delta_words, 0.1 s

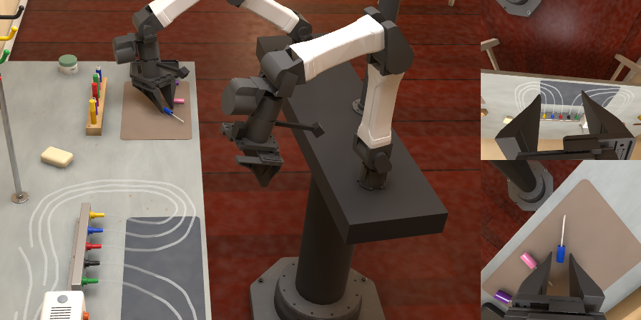R -147 1144 1665, 13 98 -13, -71 0 -70, 32. L 93 965 1179, -27 96 -8, 30 0 -95, 75. Camera 1163, 3 62 78, 100 -5 0

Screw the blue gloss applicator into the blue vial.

R left 2 down 3 away 1 tipnear 5 tipright 5 L right 0
